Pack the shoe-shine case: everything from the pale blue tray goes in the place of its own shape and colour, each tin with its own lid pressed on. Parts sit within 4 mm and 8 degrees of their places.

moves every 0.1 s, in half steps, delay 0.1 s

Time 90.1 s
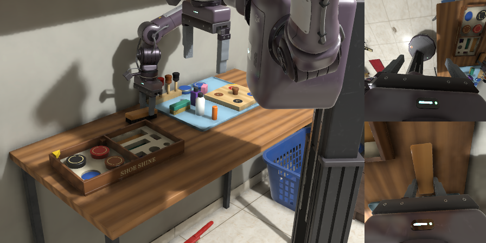C526 R469675627495600496433500574041e535568649 L513579487500600500444500583110e548510418

hold
hold
R502504498
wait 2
R502504498498500502510
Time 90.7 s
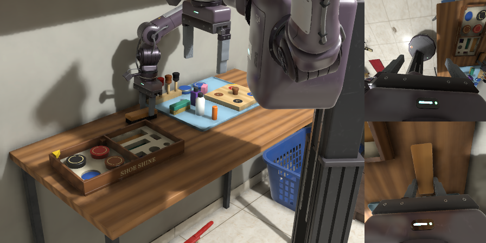C526 R469675627495600496433499574041e534569649 L513579487500600500444500583110e548510418

R502504498498500502509
hold
hold
hold
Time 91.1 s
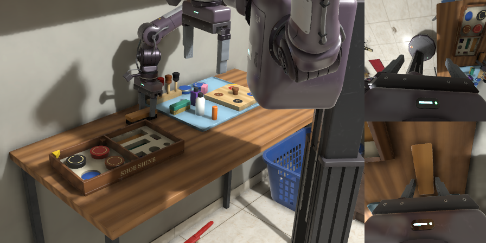C526 R469676627494600496432500574051e534569649 L513579487500600500444500583110e548510418

hold
R502488498
R502474498502500500500
R498466494502500498500
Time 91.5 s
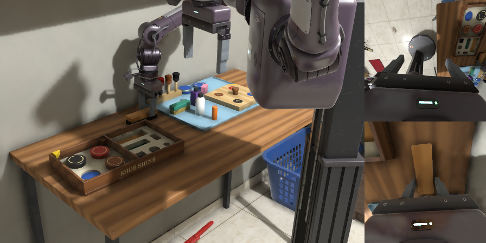C526 R469674627494600496433499574050e535569649 L513579487500600500444500583110e548510418

R491466489502500496500
R485474485504500494500
R478484478507500492500
R481496481505500492500
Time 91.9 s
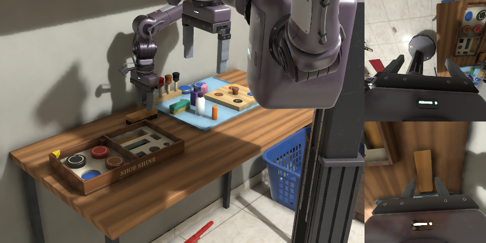C526 R466668624498600499433500574050e530567648 L513579487500600500444500583110e548510418

R493504489
R502506498
hold
hold
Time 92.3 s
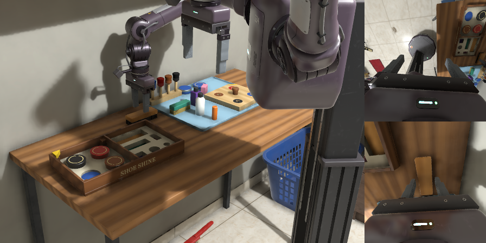C526 R464669622500600499433501574050e527568646 L513579487500600500444500583110e548510418

hold
hold
R502510498502500500500
R504520498
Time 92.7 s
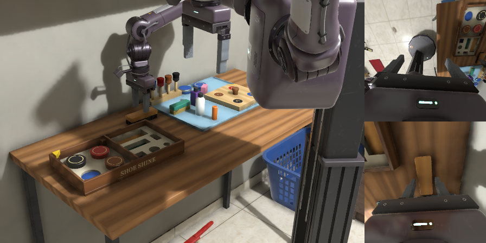C526 R465670623500600500433500574050e527568646 L513579487500600500444500583110e548510418

R504522498502498502500
R504520498
R502514498500500500500
R500508498
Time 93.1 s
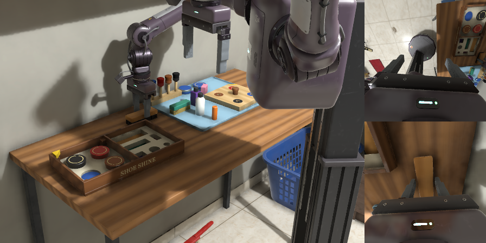C526 R465675623500600501432499573050e526569646 L513579487500600500444500583110e548510418

hold
hold
hold
R502496500500500500460
R502498500500500500460
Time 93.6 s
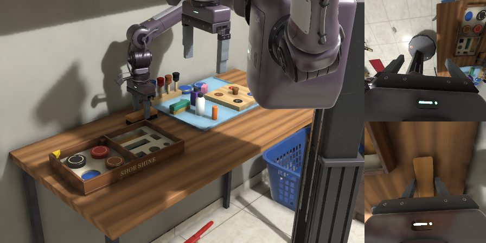C526 R465675623500600500432500573050e526570646 L513579487500600500444500583110e548510418

R502498498500500500460
hold
R502498498500500500460
R502498498500500500490
